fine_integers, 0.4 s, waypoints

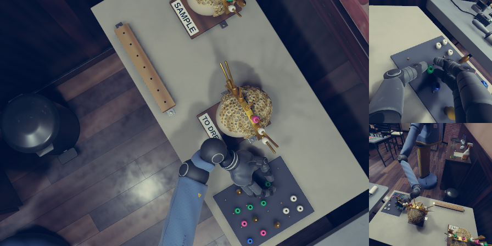R 517 -1007 25, -38 -69 -62, -92 24 30, 13, tips 0 -19 176, 15 16 178, -15 18 178. Base. Camera 574 -757 1520, 9 1 -100, -2 -100 -1
51698,-100670,2542,15065,-16883,3609,1342,0,-1882,17643,1517,1612,17797,-1517,1808,17837,0,0,0

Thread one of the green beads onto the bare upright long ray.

51698,-100670,4542,15130,-16711,3640,0,0,-1448,17428,1517,1371,17658,-1517,1394,17621,-9,1,-6
